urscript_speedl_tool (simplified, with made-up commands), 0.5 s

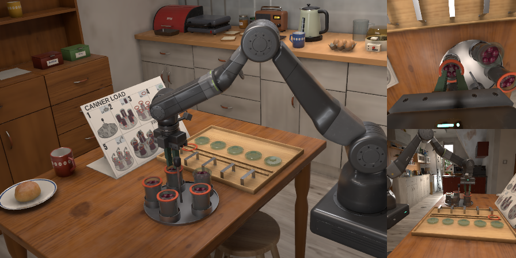R -121 672 1255, 1 100 0, 76 -1 -65, 21. Base. Camera 1536, -3 40 92, 100 8 0

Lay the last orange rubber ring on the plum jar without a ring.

speedl(in_tool([0.065, -0.039, -0.037, 0.00, 0.00, 0.00]), a=5)
rq_move(207)
set_base([0.000, 0.000, 0.000])
